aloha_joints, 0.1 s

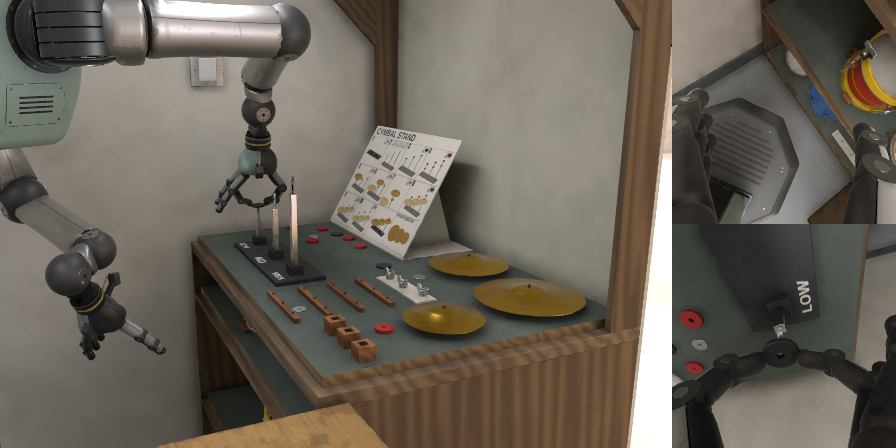R joints 92 26 -107 87 -61 1 11, 597 -85 925, 12 18 -98, -77 63 3, 26, tips 0 -25 129, 23 91 138, 0 19 131, -23 90 138. L joints 17 -4 -96 82 -67 -106 -85, 208 -81 700, 53 15 -83, 37 -93 6, 126, tips 0 76 145, 23 -74 147, 0 -74 147, -23 -74 147. Torso joints 794. Base. Camera -506 -1165 1254, 77 59 -24, 60 -80 -1
[0.292, -0.066, -1.684, 1.425, -1.170, -1.845, -1.477, 1.00, 0.000, 0.076, 0.145, 0.023, -0.074, 0.147, 0.000, -0.074, 0.147, -0.023, -0.074, 0.147, 1.598, 0.448, -1.870, 1.512, -1.067, 0.024, 0.192, 0.20, 0.000, -0.025, 0.129, 0.023, 0.091, 0.138, 0.000, 0.019, 0.131, -0.023, 0.090, 0.138, 0.794, 0.000, 0.000, 0.000]

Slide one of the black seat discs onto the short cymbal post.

[0.292, -0.066, -1.683, 1.425, -1.170, -1.845, -1.477, 1.00, 0.000, 0.076, 0.145, 0.023, -0.074, 0.147, 0.000, -0.074, 0.147, -0.023, -0.074, 0.147, 1.591, 0.448, -1.873, 1.510, -1.061, 0.020, 0.188, 0.09, 0.000, -0.022, 0.127, 0.023, 0.090, 0.138, 0.000, 0.014, 0.129, -0.023, 0.090, 0.139, 0.794, 0.000, 0.000, 0.000]
